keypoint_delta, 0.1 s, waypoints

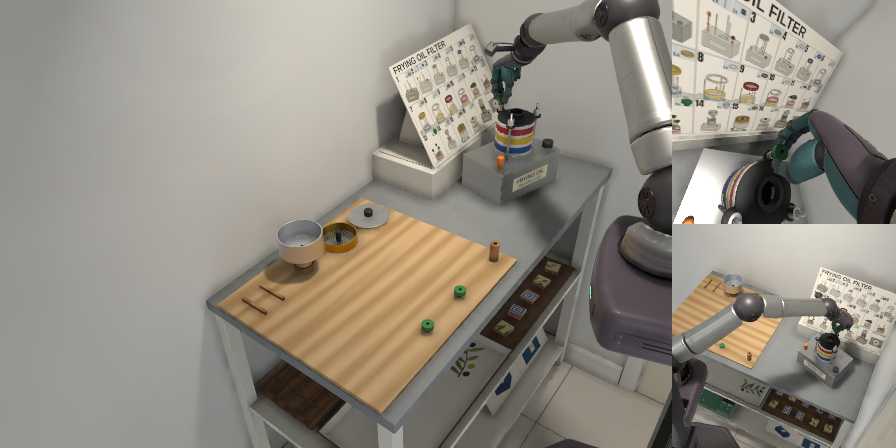R 399 655 1441, 0 100 0, -21 0 98, 19, tips 15 28 124, 25 62 126, 6 62 125, -10 43 56, -22 41 51. Base. Camera 1769, -5 59 81, 100 8 0

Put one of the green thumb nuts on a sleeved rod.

R501501499489500513509501485t503516495i498490497m500494498r500500500l500500500 B500500500
